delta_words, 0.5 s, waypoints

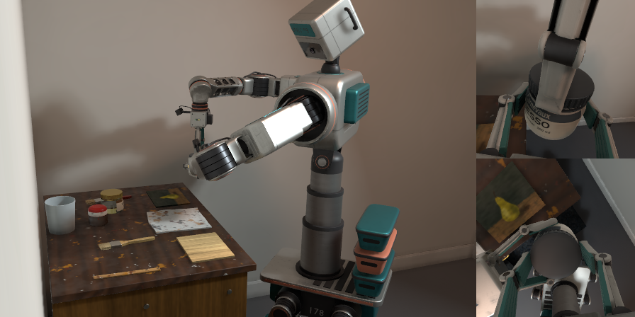R -143 536 2018, -1 100 0, 8 0 100, 85. L -141 587 2023, -10 29 95, 99 0 10, 87. Camera 1547, 1 26 96, 100 -2 0

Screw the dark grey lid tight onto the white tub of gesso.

R right 1 up 1 near 1 cw 70 tipright 1 close 10 L left 2 up 1 tipaway 0 close 10
